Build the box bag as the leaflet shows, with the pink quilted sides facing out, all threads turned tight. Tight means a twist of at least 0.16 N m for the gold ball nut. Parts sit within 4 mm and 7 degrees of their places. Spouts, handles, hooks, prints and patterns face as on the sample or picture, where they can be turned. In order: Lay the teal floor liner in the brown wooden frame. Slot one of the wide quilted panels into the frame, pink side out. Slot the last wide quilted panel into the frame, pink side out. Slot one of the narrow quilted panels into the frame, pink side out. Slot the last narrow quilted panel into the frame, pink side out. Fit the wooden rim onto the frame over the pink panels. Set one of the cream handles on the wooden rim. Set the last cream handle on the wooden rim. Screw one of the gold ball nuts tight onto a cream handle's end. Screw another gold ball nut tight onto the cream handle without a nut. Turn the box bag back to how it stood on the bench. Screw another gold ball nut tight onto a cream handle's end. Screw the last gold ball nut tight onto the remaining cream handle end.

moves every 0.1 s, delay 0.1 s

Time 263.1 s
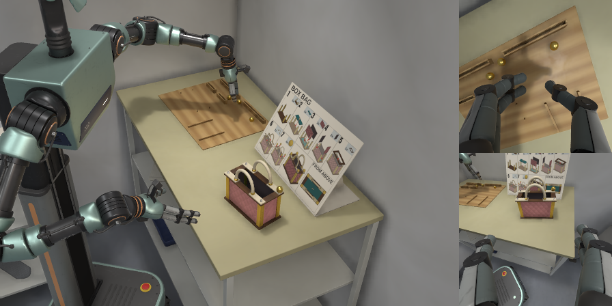C539 R467760515563550560569500427126t500425646i512574647m488574647e355743457 L508788711516598507507506400030t500524645i512478646m488477646e422714700

L492519549498490499500
L492518546498490499500
L492516542498491499500
L493512529499494499500
L495506517500496499500
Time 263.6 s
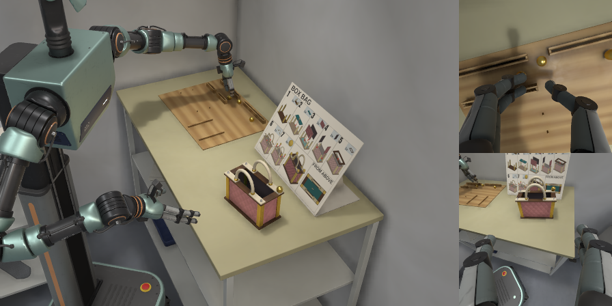C539 R467760515563550560569500427126t500425646i512574647m488574647e355743457 L505797734516599504523500403030t500524645i512478646m488477646e427721696

L497501508501498499500
hold
hold
hold
hold
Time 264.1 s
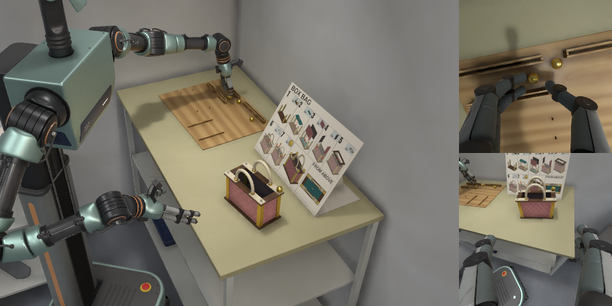C539 R467760515563550560569500427126t500425646i512574647m488574647e355743457 L504799739517598505527500404030t500524645i512478646m488477646e429722694

hold
L500498499
hold
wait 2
L498504500
L498509500
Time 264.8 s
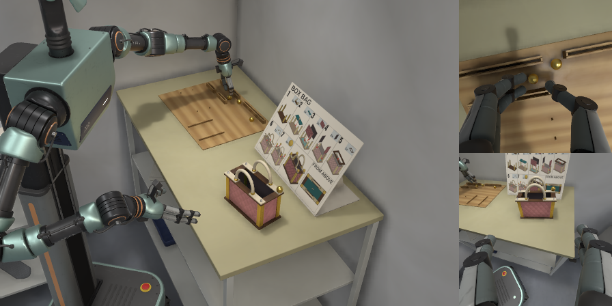C539 R467760515563550560569500427126t500425646i512574647m488574647e355743457 L504800739517598505527500404030t500524645i512478646m488477646e429723694

L498514500
L499515501
L499514500
L499510499
L499505499
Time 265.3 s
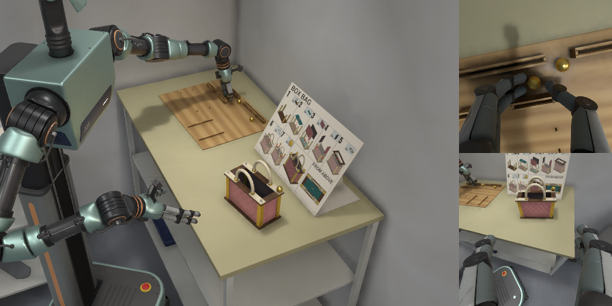C539 R467760515563550560569500427126t500425646i512574647m488574647e355743457 L504807739517598504527500404030t500524645i512478646m488477646e433726691

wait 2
Lm500499501
Lt500496500i500503500m500503501
Lt500495500i500504500
Lm500504500
L499501499t500495500i500504500m500505500
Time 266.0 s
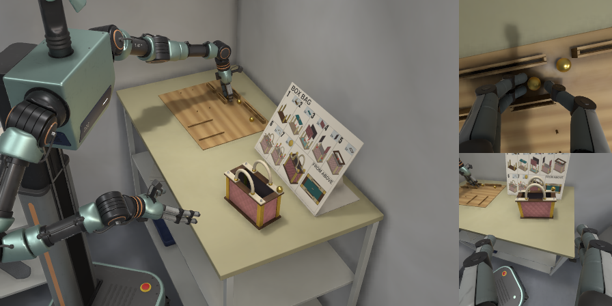C539 R467760515563550560569500427126t500425646i512574647m488574647e355743457 L504807739517598505527500404025t500521645i512480646m488478647e434727690

Lt500495500i500504500m500505500
Lt500495500i500504500m500505500
Lt500495500i500504500m500505500
Lt500501500i500499500m500505500
Lt500501500m500505500
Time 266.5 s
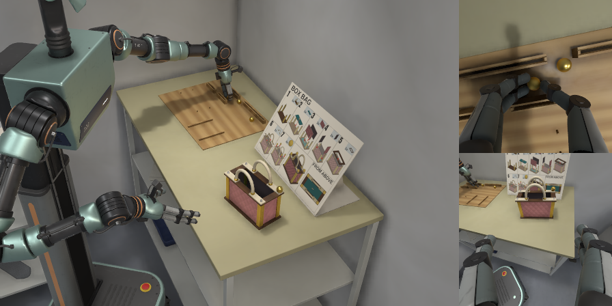C539 R467760515563550560569500427126t500425646i512574647m488574647e355743457 L504807739517598505526501404014t500515646i512484647m488483647e434727690

Lm500505500
Lm500505500
Lt500497499i500501500m500502499
Lt500493497i500505499m500504498
Lt500489496i500508498m500507497
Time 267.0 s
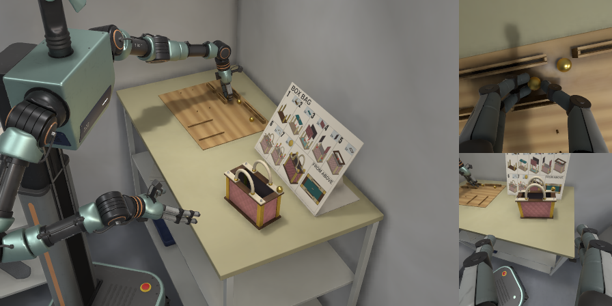C539 R467760515563550560569500427126t500425646i512574647m488574647e355743457 L504807739517598505526501404015t500516646i512483646m488485647e434727690

L499500499t500489496m500509497
L499496499
L499492499i500507497
L499484500t500493497i500506498m500507498
L498479500t500495498i500505498m500506498
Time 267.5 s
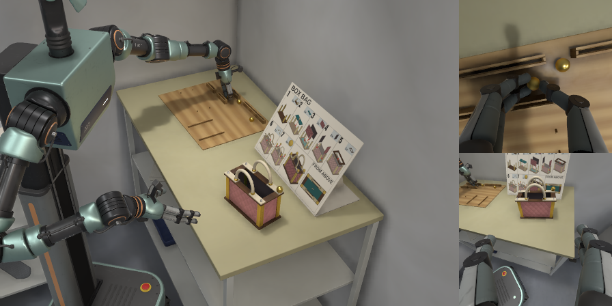C539 R467760515563550560569500427126t500425646i512574647m488574647e355743457 L504806739517598505527500404011t500514645i512484646m488486646e433726691

L498482499t500494498
L499487499
Li500504499
hold
L499499499
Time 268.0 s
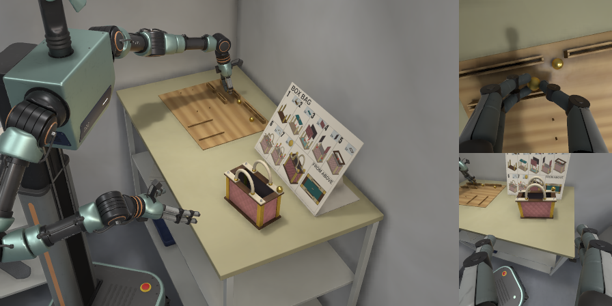C539 R467760515563550560569500427126t500425646i512574647m488574647e355743457 L504799739517598505527500404012t500514645i512485646m488486646e429723694

hold
L498498499
L499496495500498500500
L500493490500497501500
L501489480500496502500
